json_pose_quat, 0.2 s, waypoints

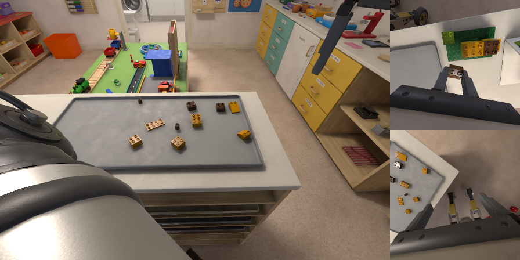R 403 8 317, 0 0 -100, 0 -100 0, 110. L -13 673 111, 0 0 -100, -34 94 0, 30. Base. Head 40 46. Camera 102 52 429, 53 45 -72, 64 -76 0
{"right": {"position": [0.403, 0.008, 0.317], "rotation": [0.000, 1.000, 0.000, 0.000], "gripper": 0.110}, "left": {"position": [-0.013, 0.673, 0.111], "rotation": [0.001, 0.171, -0.985, 0.001], "gripper": 0.030}, "base": [0.000, 0.000, 0.000], "head": [0.701, 0.800]}

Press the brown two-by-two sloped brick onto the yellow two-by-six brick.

{"left": {"position": [-0.028, 0.682, 0.116], "rotation": [0.000, 0.298, -0.954, 0.001], "gripper": 0.000}, "head": [0.698, 0.800]}
